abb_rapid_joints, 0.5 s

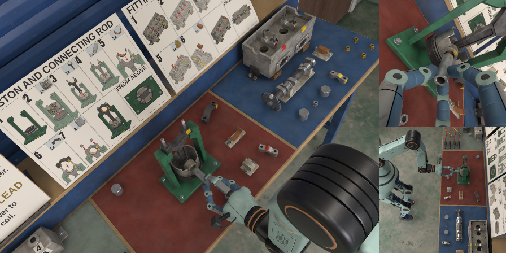R joints 0 41 133 -1 -80 60, 553 0 84, 98 0 -20, 11 -87 49, 13, tips 0 -16 145, 13 8 145, -10 7 145. Torso joints 274. Base. Camera 269 166 863, 49 -27 -83, -69 -71 -17
MoveAbsJ [0.3,41.3,132.9,-0.6,-80.4,60.1], vmax, fine, tool0;
g_MoveTo 13.3;
Set_thumb [0.0,-16.1,145.4];
Set_index [13.3,7.8,145.3];
Set_middle [-10.5,6.5,145.3];
Set_torso [274.4];
Set_base [0.0,0.0,0.0];

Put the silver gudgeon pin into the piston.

MoveAbsJ [1.3,40.9,130.6,-2.9,-77.2,59.9], vmax, fine, tool0;
g_MoveTo 13.7;
Set_thumb [0.0,7.4,131.6];
Set_index [-15.4,-8.4,123.4];
Set_middle [17.3,-9.7,122.4];
